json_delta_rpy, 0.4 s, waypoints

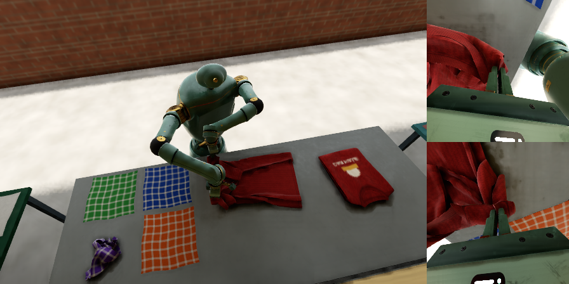R 585 -299 938, 0 -1 -100, 78 -63 1, 6. L 369 -174 939, 0 0 -100, -94 35 0, 5. Base. Camera 979 -535 1955, -53 32 -78, 56 82 -4

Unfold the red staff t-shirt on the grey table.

{"right": {"position": {"x": 10.0, "y": 26.4, "z": -0.6}, "rotation": {"roll": 0.0, "pitch": 0.1, "yaw": 2.4}, "grip": 0.06}, "left": {"position": {"x": 4.8, "y": 16.8, "z": 0.5}, "rotation": {"roll": 0.0, "pitch": 0.1, "yaw": 2.4}, "grip": 0.06}, "base": {"forward": 2.2, "left": -0.8, "turn_left": -2.1}}
